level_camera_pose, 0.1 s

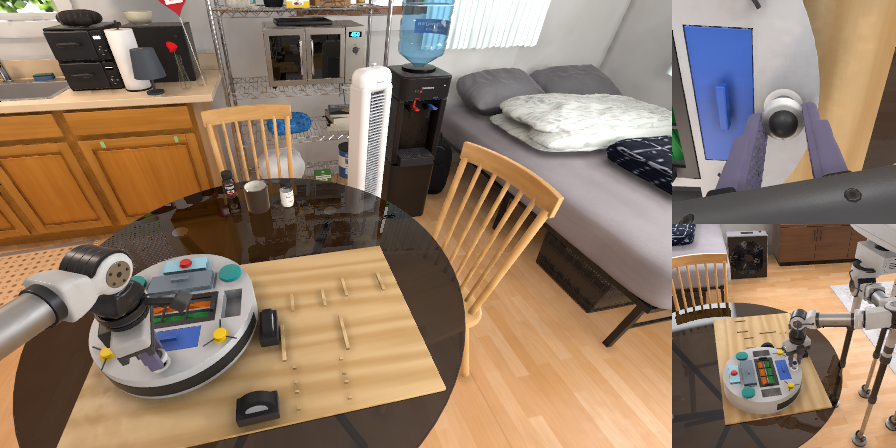R -332 542 305, 0 100 0, 44 0 -90, 29. Base. Camera 656, 0 61 79, 100 0 0
R417635326500600500544500410029 B500500500

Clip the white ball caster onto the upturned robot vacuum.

R417638326500600500544500410000
